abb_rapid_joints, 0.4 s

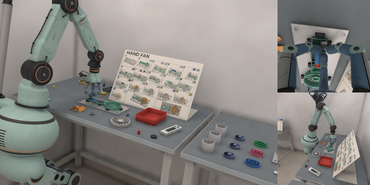R joints 13 10 129 9 31 3, 326 -74 38, 0 3 -100, 92 -39 -2, 11, tips 0 -15 133, 12 8 133, -10 6 130. Torso joints 168. Base. Camera -1092 -1137 646, 84 44 -30, 49 -87 9
MoveAbsJ [13.4,10.2,129.2,8.6,30.8,2.5], vmax, fine, tool0;
g_MoveTo 11.4;
Set_thumb [0.0,-15.0,132.9];
Set_index [12.1,8.2,132.6];
Set_middle [-9.9,6.0,130.2];
Set_torso [167.9];
Set_base [0.0,0.0,0.0];

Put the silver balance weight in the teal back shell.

MoveAbsJ [13.4,11.1,129.3,9.0,29.8,2.2], vmax, fine, tool0;
g_MoveTo 0.0;
Set_thumb [0.0,-12.2,130.8];
Set_index [9.9,4.4,130.7];
Set_middle [-9.6,6.0,130.0];
Set_base [0.1,0.1,0.0];
